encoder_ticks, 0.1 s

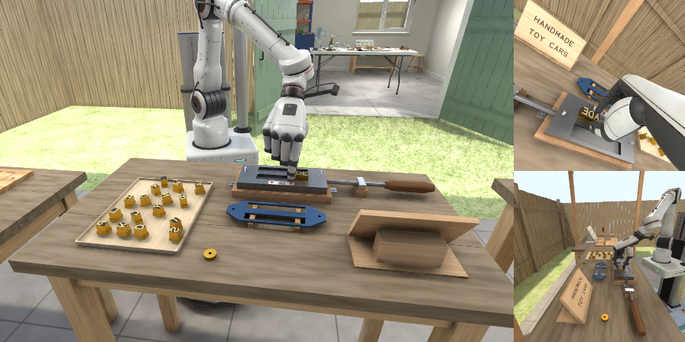R joints -32 5 114 -62 56 72, 581 194 919, 5 -3 -100, 90 -43 5, 11, tips 21 44 177, 22 90 178, 10 63 91, -14 60 81, -31 58 73. Torso joints 402. Base. Camera 1246 -40 1294, -86 17 -47, 20 98 -1
1682,2107,3348,1339,2681,2867,11,21,44,177,22,90,178,10,63,91,-14,60,81,-31,58,73,402,0,0,2048

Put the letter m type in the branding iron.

1684,2098,3343,1345,2689,2848,12,21,42,177,21,91,178,9,62,101,-13,57,88,-31,57,81,402,0,0,2048
